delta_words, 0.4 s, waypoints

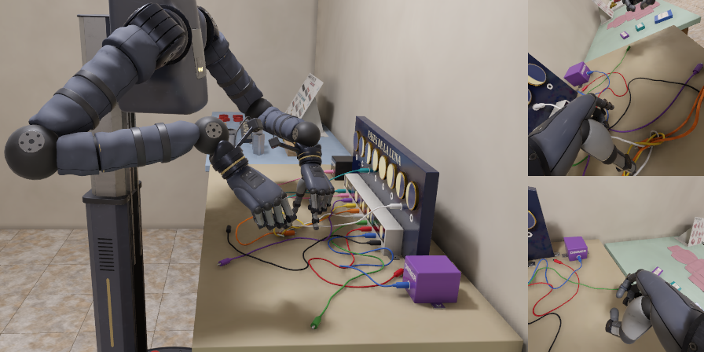R 34 405 977, 24 94 24, 72 0 -70, 10, tips 17 29 107, 18 65 107, 7 43 74, -10 40 66, -21 39 59. L 119 498 1264, -16 98 -7, -41 0 91, 70, tips 15 12 123, 15 -104 124, 6 -44 74, -10 -40 66, -21 -39 60. Base. Camera 558, 1 30 96, 100 -2 0

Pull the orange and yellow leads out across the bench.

R down 1 open 1t499500500i500500500m500500500r500500500l500500499 L left 2 near 2 tipnear 1 cw 1 tipright 1 close 34t500474501i500522501m500501499r500500499l501500500 B500500500
